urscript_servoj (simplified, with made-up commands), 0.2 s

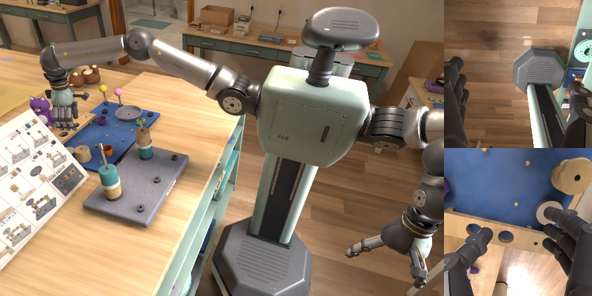R joints -9 116 -50 47 -56 58 34, 191 -870 971, 1 0 -100, 92 38 1, 65, tips 0 -42 145, 23 40 147, 0 40 147, -23 40 147. L joints 143 48 -127 128 -74 29 -107, 415 250 1010, 0 0 -100, 0 -100 0, 126, tips 0 76 145, 23 -74 147, 0 -74 147, -23 -74 147. Torso joints 663. Base. Camera 872 -46 1611, -75 -21 -63, -32 94 7
right: servoj([-0.1644, 2.0185, -0.8714, 0.8260, -0.9780, 1.0131, 0.5950])
right: rq_move(124)
right: set_thumb([0.000, -0.042, 0.145])
right: set_index([0.023, 0.040, 0.147])
right: set_middle([0.000, 0.040, 0.147])
right: set_ring([-0.023, 0.040, 0.147])
left: servoj([2.4915, 0.8447, -2.2201, 2.2421, -1.2879, 0.5024, -1.8667])
left: rq_move(0)
left: set_thumb([0.000, 0.076, 0.145])
left: set_index([0.023, -0.074, 0.147])
left: set_middle([0.000, -0.074, 0.147])
left: set_ring([-0.023, -0.074, 0.147])
set_torso([0.663])
set_base([0.000, 0.000, 0.0000])

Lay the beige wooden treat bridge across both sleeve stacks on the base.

right: servoj([-0.2423, 2.0096, -0.9024, 0.7727, -0.8784, 1.0881, 0.4939])
right: set_index([0.023, 0.041, 0.147])
right: set_middle([0.000, 0.041, 0.147])
right: set_ring([-0.023, 0.041, 0.147])
set_base([0.000, 0.000, 0.0001])
